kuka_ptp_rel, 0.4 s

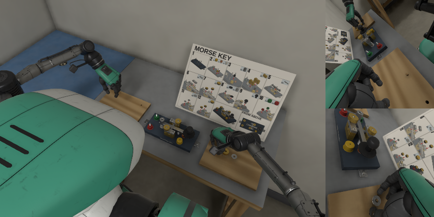R joints 91 68 -104 110 84 -37 -4, 484 -201 34, 1 0 -100, 69 72 0, 17, tips 16 25 125, 15 69 126, 7 43 74, -10 40 66, -21 39 59. L joints 86 61 -86 77 123 -79 -83, 501 300 93, 0 0 -100, 6 100 0, 15, tips 15 -25 124, 15 -68 126, 6 -43 74, -10 -40 66, -21 -39 59. Torso joints 280. Base. Camera -45 -220 849, 58 28 -77, 44 -90 1

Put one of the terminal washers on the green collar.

R: PTP_REL {A1 -0.32, A2 -0.19, A3 -0.11, A4 -0.20, A5 -0.27, A6 0.36, A7 0.09}
R: GRIP(16.5)
L: PTP_REL {A1 0.01, A2 0.02, A3 0.00, A4 0.05, A5 -0.01, A6 0.01, A7 0.02}
L: GRIP(15.1)
